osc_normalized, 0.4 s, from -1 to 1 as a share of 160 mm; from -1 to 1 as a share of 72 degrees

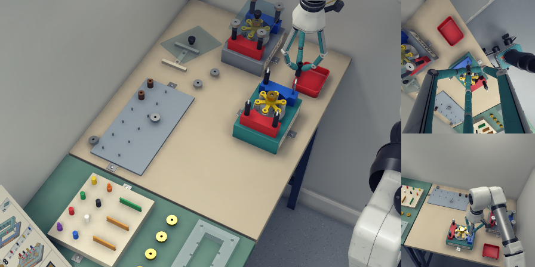R 402 -365 194, -1 0 -100, -46 89 1, 9, tips 0 -10 198, 11 6 198, -8 5 198. Base. Camera 48 793 1439, 29 -53 -80, -85 -52 4

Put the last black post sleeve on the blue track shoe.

[0.006, 0.001, -0.073, 0.010, 0.006, 0.005, 1.00, 0.000, 0.000, 0.000, -0.005, -0.001, -0.006, 0.000, 0.000, 0.000, 0.000, 0.000, 0.000]
